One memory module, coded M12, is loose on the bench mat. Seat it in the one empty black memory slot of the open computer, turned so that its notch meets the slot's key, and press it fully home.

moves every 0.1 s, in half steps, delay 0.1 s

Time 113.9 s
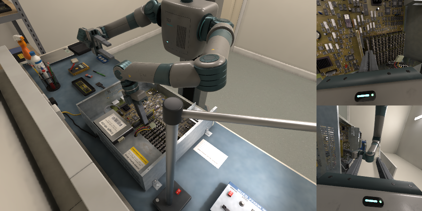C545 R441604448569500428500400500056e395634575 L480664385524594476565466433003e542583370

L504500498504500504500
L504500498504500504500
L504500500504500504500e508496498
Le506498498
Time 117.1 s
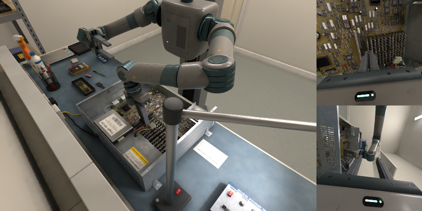C545 R441604447570500428500400500056e395635575 L482663384521596479567471431007e546582368

L502436504500500500523e504462504
L506414508e506450506
L514400514500500500530e514442506
L522390524
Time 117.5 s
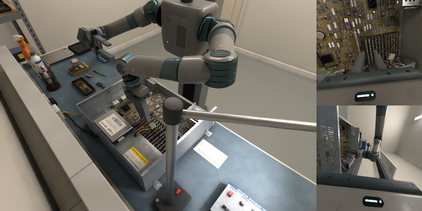C545 R441604448569500428500400500056e395634576 L482652385520596479567471431048e548574369

L525392529500500500521e516432512
L525404529e514434514
L522420524500500498506e514432516
L518442518e508450514
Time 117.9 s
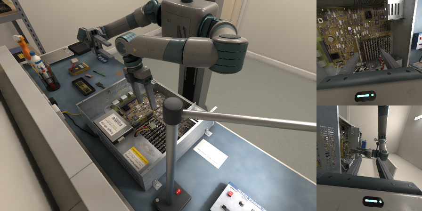C545 R441604448569500428500400500056e395635575 L486632390520596479567471431090e551562371

L512460512
L508480508
hold
L502498502
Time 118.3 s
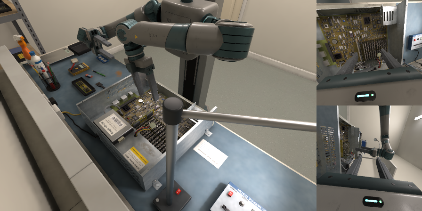C545 R441604448569500428500400500056e395635575 L487628392521596479566470431090e552558373

hold
hold
hold
hold
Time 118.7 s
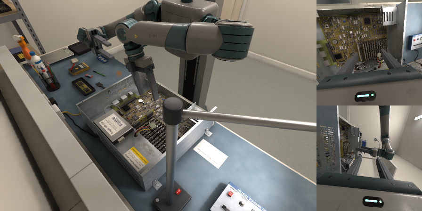C545 R441604448569500428500400500056e395635575 L487627392521596479566470431090e552558373

hold
hold
hold
hold
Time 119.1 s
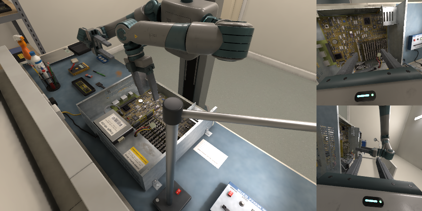C545 R441604448569500428500400500056e395635575 L487628392521595479566470431090e552558373

done
